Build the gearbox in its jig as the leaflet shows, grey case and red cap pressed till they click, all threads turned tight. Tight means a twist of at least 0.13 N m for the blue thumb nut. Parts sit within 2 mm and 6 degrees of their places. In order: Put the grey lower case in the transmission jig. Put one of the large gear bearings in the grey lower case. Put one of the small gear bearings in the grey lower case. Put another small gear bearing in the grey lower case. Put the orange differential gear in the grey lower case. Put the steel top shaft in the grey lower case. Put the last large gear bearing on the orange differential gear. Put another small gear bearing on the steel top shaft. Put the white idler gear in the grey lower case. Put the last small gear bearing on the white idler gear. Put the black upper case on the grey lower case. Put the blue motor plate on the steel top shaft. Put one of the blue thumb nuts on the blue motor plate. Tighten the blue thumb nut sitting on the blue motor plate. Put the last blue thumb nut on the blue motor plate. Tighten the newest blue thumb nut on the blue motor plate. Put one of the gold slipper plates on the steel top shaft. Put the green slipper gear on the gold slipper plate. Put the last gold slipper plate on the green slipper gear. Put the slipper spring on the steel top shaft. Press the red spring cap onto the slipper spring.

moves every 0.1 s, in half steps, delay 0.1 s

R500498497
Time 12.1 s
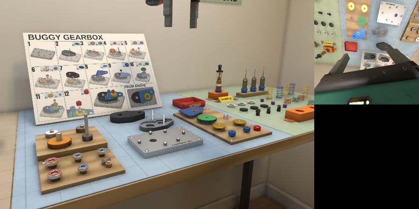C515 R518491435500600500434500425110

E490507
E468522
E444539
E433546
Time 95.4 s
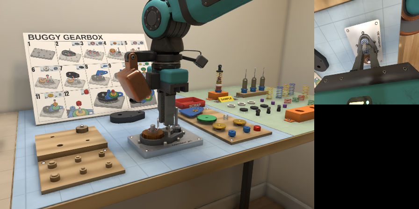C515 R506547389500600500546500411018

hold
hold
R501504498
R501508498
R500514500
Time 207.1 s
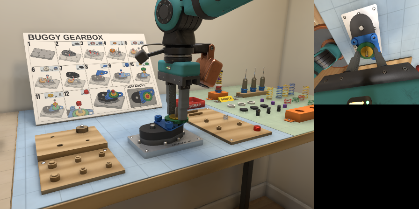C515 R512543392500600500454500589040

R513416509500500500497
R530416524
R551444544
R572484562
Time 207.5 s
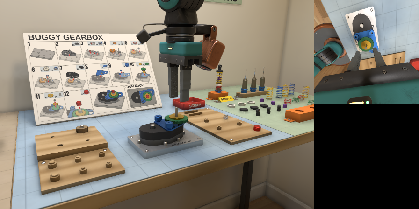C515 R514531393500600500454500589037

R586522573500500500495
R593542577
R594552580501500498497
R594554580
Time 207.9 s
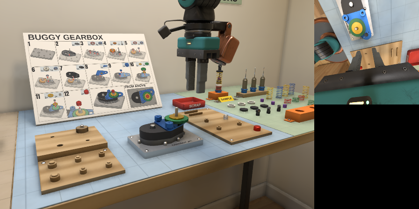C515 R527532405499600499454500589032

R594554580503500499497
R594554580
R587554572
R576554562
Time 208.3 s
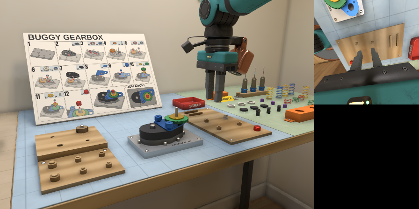C515 R542541418499600500454500589026

R556548544501500498500
R534540526
R515528510501500498497
R505516503
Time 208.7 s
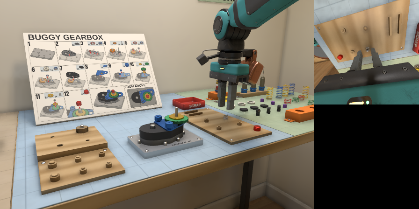C515 R552549427499600500454500589026

hold
hold
hold
hold
hold
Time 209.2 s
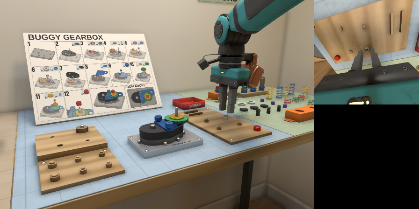C515 R553551428500600500454500589023

R499508497
R499520497
R501528498
R500528500
R500520500
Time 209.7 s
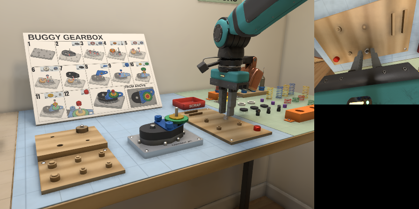C515 R553554427500600500454500589023

hold
R501502498
R501498498500500500487
hold
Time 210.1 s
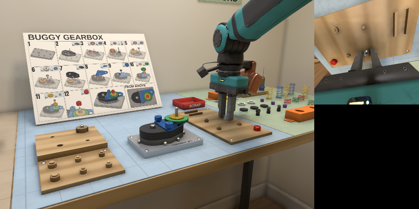C515 R553557428500600500454500589023

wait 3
R501498498500500500496
hold
hold
R499488497
R495476493
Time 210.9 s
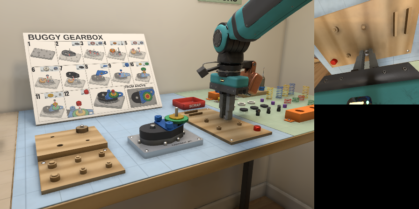C515 R553557428500600500454500589014

R480460478
R461450462
R439446444
R423448431
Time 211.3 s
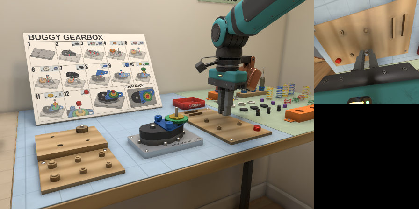C515 R550552425500600500455500589014

R414450422
R411452419
R409454418
R409454418
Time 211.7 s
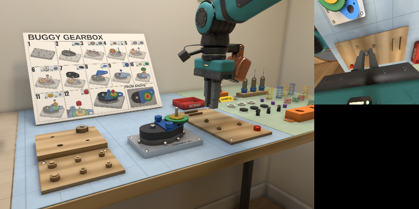C515 R536544413501600500455500589014

R411454419
R413456420
R420464428
R433478439
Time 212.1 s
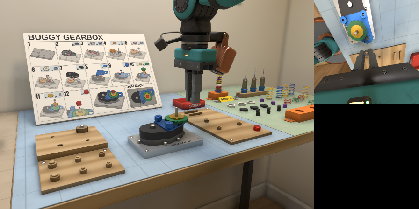C515 R521536400501600501455500589014

R456496459
R478510477
R493512492
R499508497
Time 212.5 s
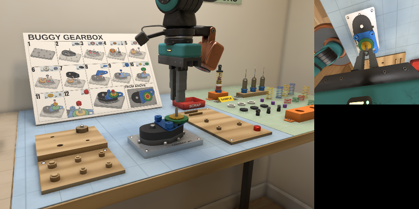C515 R512534392500600500454500589014

hold
hold
hold
R501504498
R501512498
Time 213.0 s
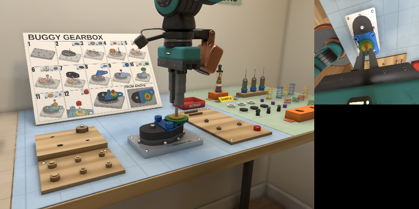C515 R512536392500600500454500589014

R501524498
R501530498
R503532499
R503526499
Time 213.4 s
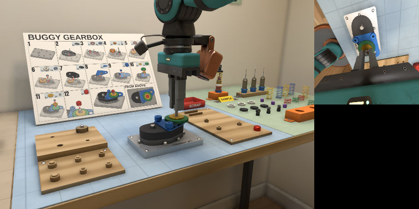C515 R512540392500600500454500589014

R503516499
R501506498
hold
hold
hold
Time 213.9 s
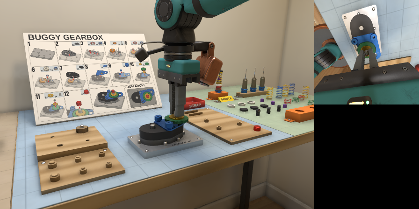C515 R512543392500600500454500589014

R500498500
hold
R500498500500500500510
R500498500502500501505
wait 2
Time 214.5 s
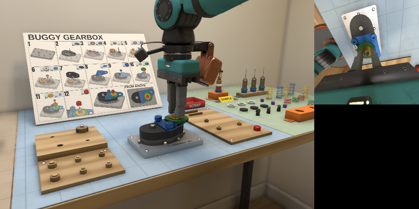C515 R512543392500600500454500589020

R503496499500500500500
R503486499
R503470499
R503440499
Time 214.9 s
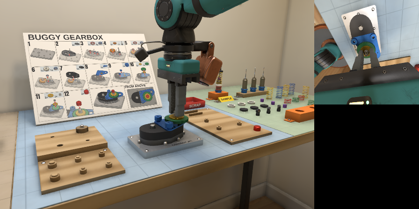C515 R512542392500600500454500589019

R507416499
R529412504
R557428511500500500503
R587470518
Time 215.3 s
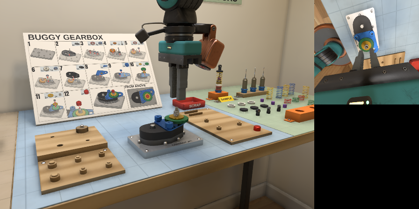C515 R513531393500600500454500589019

R608512522500500500503
R620542525
R624554525
R626558526
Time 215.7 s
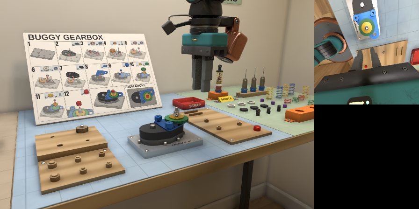C515 R529530396499600500454500589023

R624558525
R626558526
R622560524501500498503
R611558521
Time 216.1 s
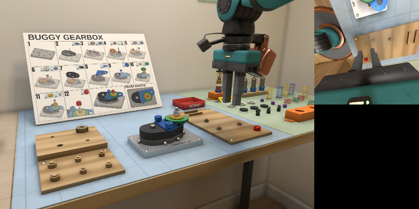C515 R550539401499600500454500589023

R592556518
R562548511
R535538507
R515524501
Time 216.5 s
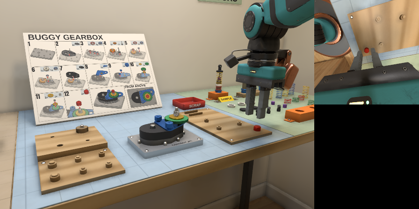C515 R565549404499600500454500589026

hold
hold
hold
hold
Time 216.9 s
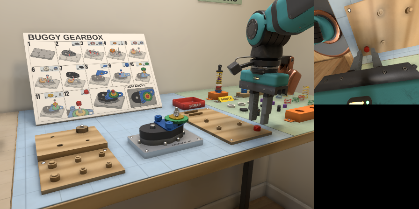C515 R567552404500600500454500589026

R501508498
R501518498
R500526500
R500528500
hold
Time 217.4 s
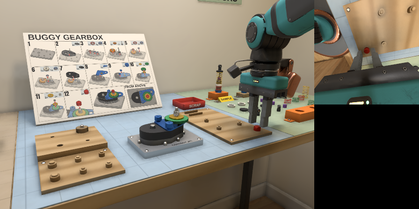C515 R567554404500600500454500589026

R501510498
hold
R501500498500500500474
hold
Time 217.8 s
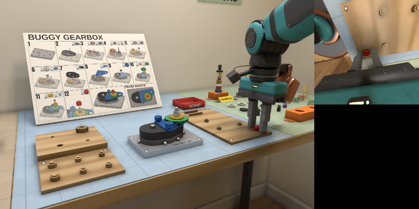C515 R567557405500600500454500589026

hold
hold
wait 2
R499486497
R493474496
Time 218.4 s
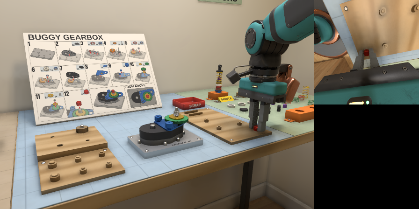C515 R567557405500600500454500589017

R471460492
R446452486
R416448480
R396450474
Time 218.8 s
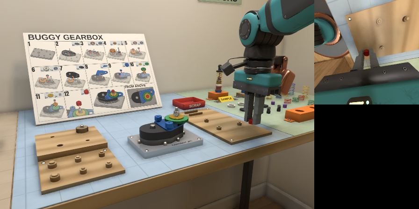C515 R561551403500600500454500589017

R384452472
R380454470
R378454471
R379454469
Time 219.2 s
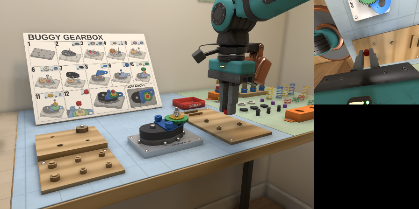C515 R542543399501600500454500589017

R378454471
R380456470
R392466474
R408476478
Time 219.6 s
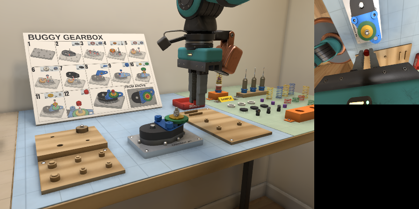C515 R522536394501600500454500589017

R438496484
R469510491
R489514495
hold
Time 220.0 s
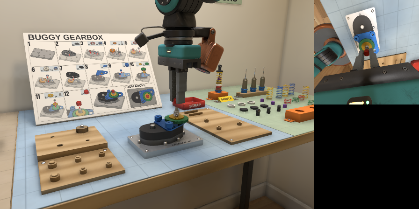C515 R512535392500600500454500589017

hold
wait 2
R500504500
R500510500
R500514500
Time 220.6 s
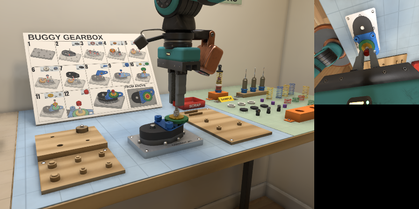C515 R512536392500600500454500589017

R501514498
R501510498
hold
hold
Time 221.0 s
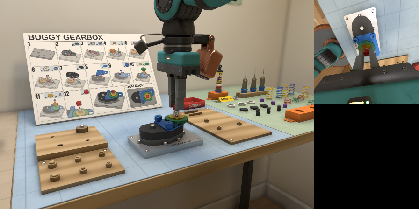C515 R512539392500600500454500589017

hold
R503506499
R503512499
R501518498
R501524498
hold
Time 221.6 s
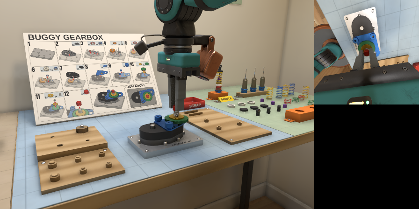C515 R512539392500600500454500589017

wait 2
R501516498
R501508498
R501500498
R503496499
R503494499
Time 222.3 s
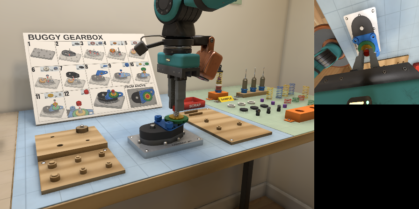C515 R512539392500600500454500589017

hold
hold
hold
R501496498500500500510
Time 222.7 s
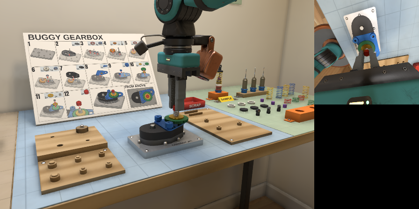C515 R512539392500600500454500589017

R501496498500500500507
hold
hold
R501490498
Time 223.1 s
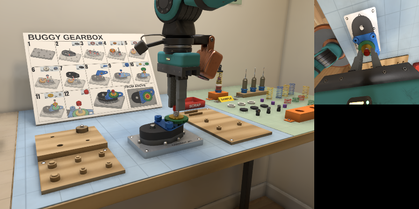C515 R512539392500600500454500589024

R501478498
R501450498500500500520
R500420500
R500394500500500500538
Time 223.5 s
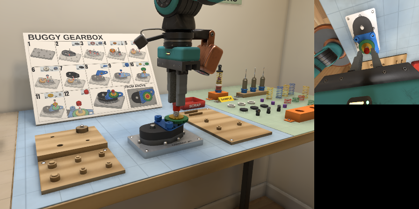C515 R512534392500600500454500589036

R503380499
R504390497500500500507
R504414497
R501446498
